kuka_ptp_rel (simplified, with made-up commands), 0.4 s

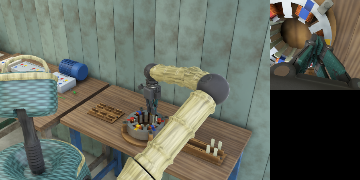R joints 127 35 46 93 -60 -72 -13, 801 -226 107, -1 -1 -100, 80 -60 0, 1. Torso joints 499. Camera -533 -434 1007, 85 19 -50, 21 -98 -1

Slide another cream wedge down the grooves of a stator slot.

PTP_REL {A1 -0.14, A2 -0.03, A3 -0.17, A4 0.04, A5 -0.08, A6 0.28, A7 0.00}
GRIP(0.0)
